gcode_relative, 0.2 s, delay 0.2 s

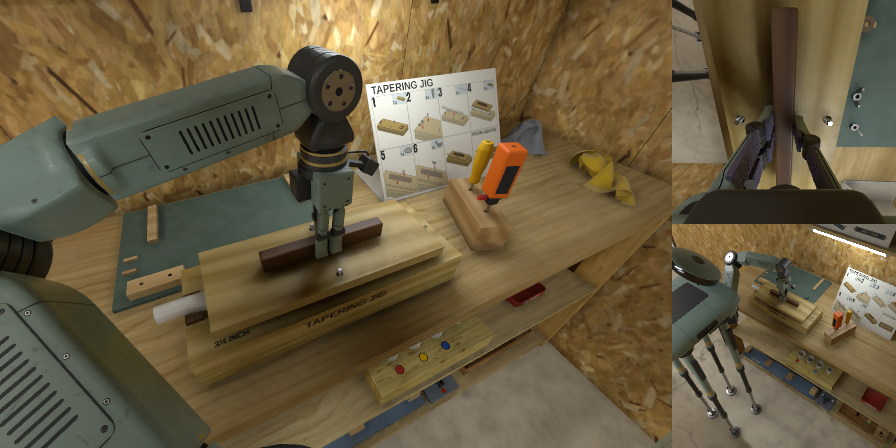R 563 -166 133, 0 3 -100, 100 1 0, 22. Base. Camera 233 -35 476, 68 -32 -66, -42 -91 0

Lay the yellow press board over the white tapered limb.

G91 G1 X0.0 Y0.0 Z0.0 A0.0 B0.0 C0.0 S39.9
